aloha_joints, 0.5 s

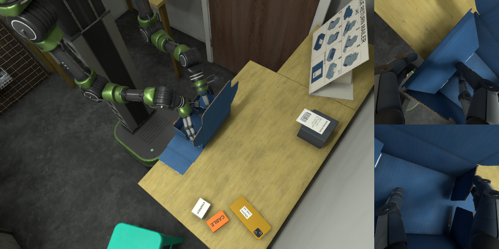R joints -23 3 99 21 -72 71, 574 -21 867, 67 -8 -74, 32 -87 38, 126, tips 0 -75 145, 12 73 146, -12 74 147. L joints -13 -5 111 14 -60 137, 528 124 877, 29 15 -94, 66 -74 9, 75, tips 0 45 145, 12 -44 147, -12 -51 146. Torso joints 659. Base. Camera 1025 -412 1913, -42 30 -86, 75 64 -14
[-0.226, -0.085, 1.932, 0.244, -1.041, 2.384, 0.60, 0.000, 0.045, 0.145, 0.012, -0.044, 0.147, -0.012, -0.051, 0.146, -0.403, 0.048, 1.719, 0.364, -1.255, 1.247, 1.00, 0.000, -0.075, 0.145, 0.012, 0.073, 0.146, -0.012, 0.074, 0.147, 0.659, 0.000, 0.000, 0.000]

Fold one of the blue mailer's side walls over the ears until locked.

[-0.151, -0.068, 1.820, 0.520, -0.970, 1.663, 0.54, 0.000, 0.043, 0.146, 0.012, -0.034, 0.147, -0.012, -0.051, 0.147, -0.411, 0.054, 1.692, 0.344, -1.255, 1.247, 1.00, 0.000, -0.081, 0.143, 0.012, 0.067, 0.149, -0.012, 0.074, 0.146, 0.658, 0.000, 0.000, 0.000]
